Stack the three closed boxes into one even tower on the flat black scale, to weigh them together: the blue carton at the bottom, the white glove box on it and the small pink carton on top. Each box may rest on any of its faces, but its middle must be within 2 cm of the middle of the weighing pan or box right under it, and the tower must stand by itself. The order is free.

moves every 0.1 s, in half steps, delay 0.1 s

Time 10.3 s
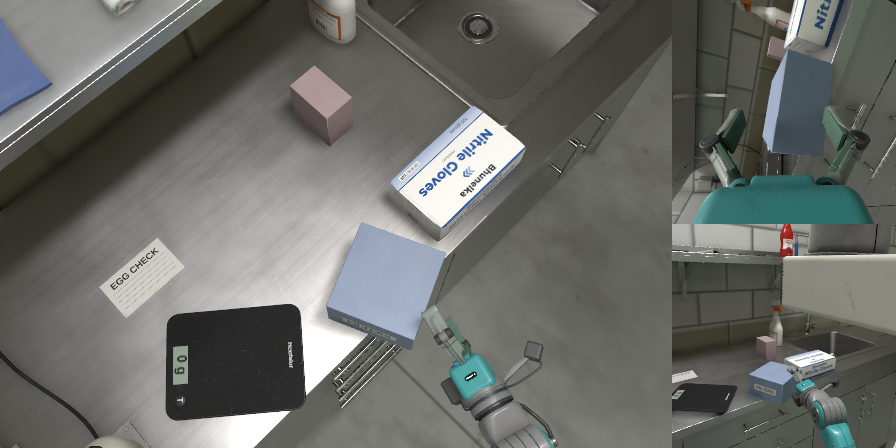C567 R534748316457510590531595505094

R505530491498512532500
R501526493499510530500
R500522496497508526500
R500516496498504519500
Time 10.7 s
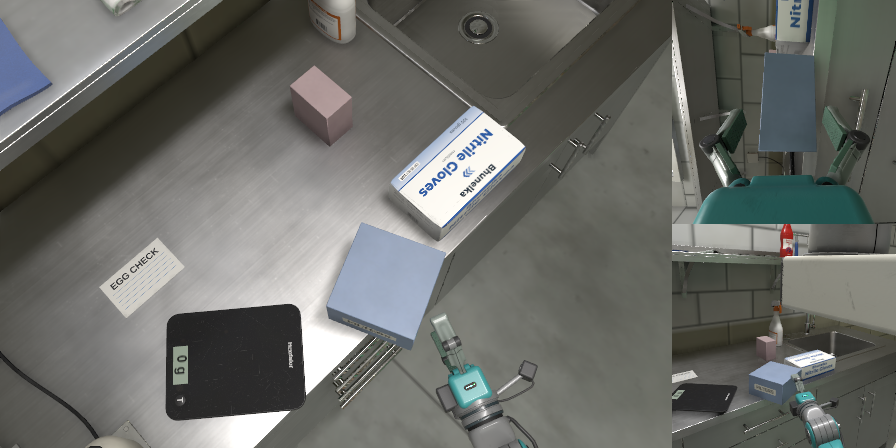C567 R534755315463502593508600501095

R501508497499502512500
R501502497
hold
hold
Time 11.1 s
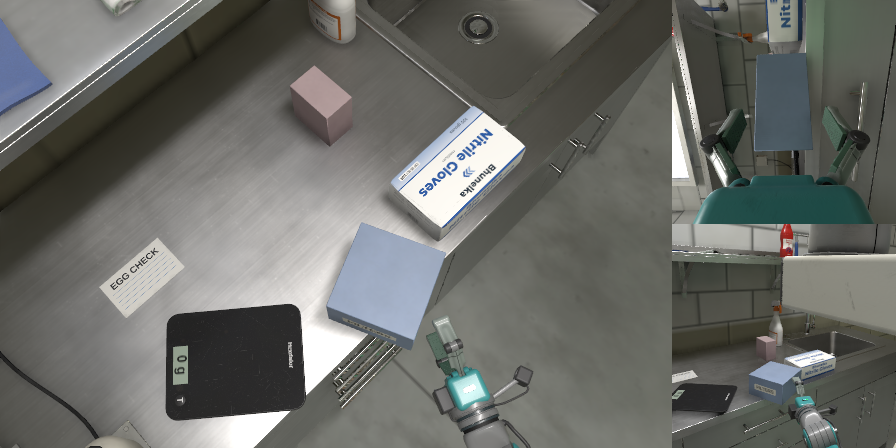C567 R534757315465500594500600500095

hold
hold
hold
R500500500
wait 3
R499496503
R495494507500502500500
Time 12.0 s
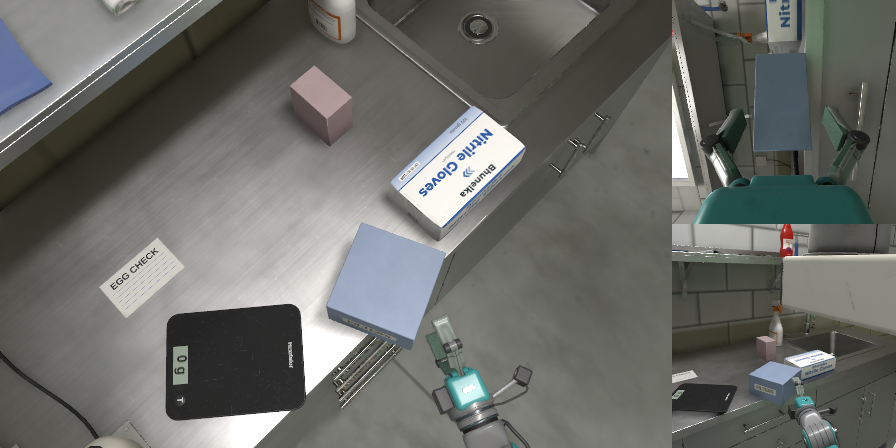C567 R534757315465500594500600500095

R490494512
R486494516
R479492521501500502500
R477494525
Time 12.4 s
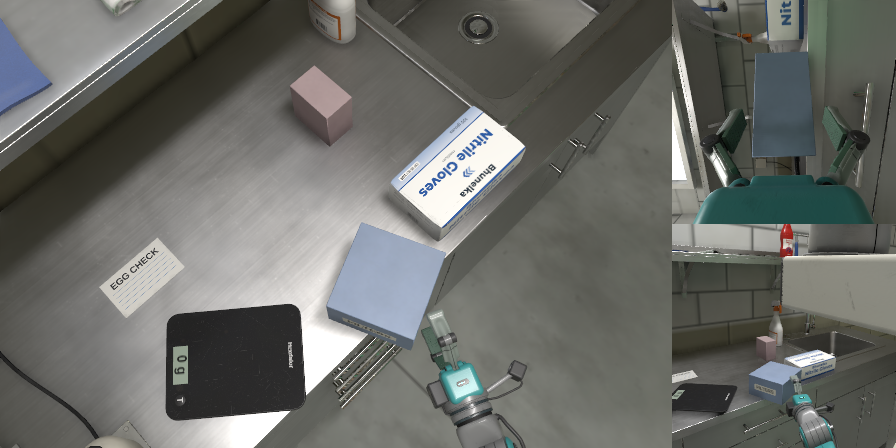C567 R532756318465500594500600500094

R479496521
R484496517
R489496510
R494498505500500500460
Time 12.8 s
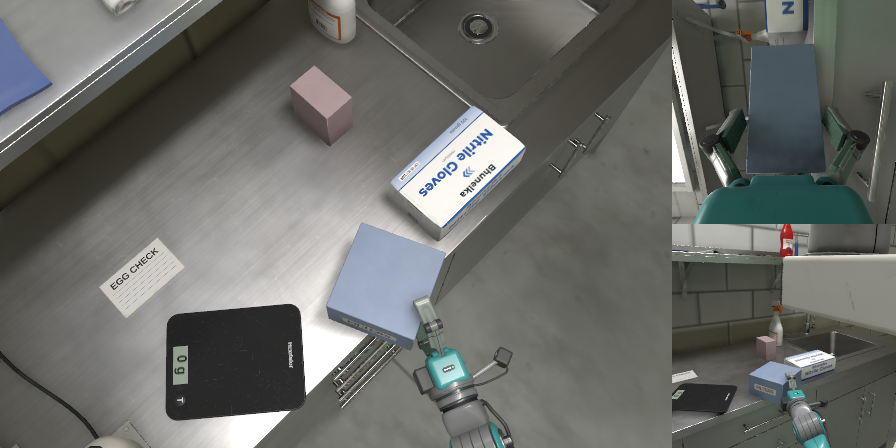C567 R527756323466499594500600500095

R499500503500500500460
R500498500500500500460
hold
R500496500500500500460
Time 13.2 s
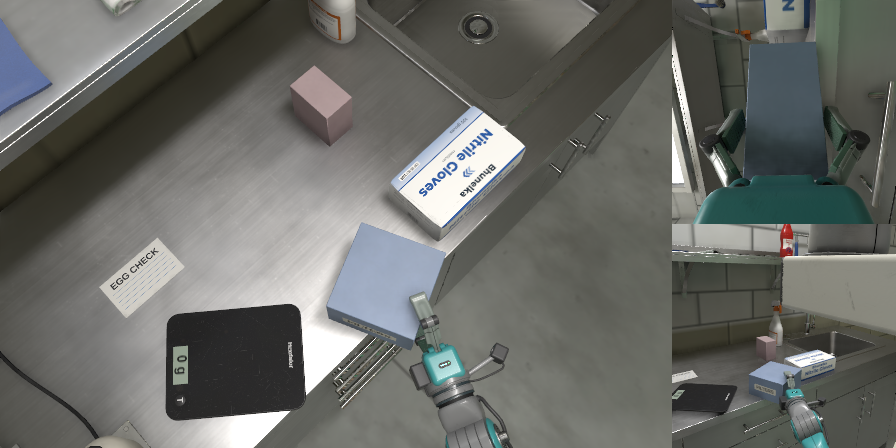C567 R526756324466500594500600500093

R502498499500500500460
R502498499500500500490
R502496499500500500490
R501496497500500500490
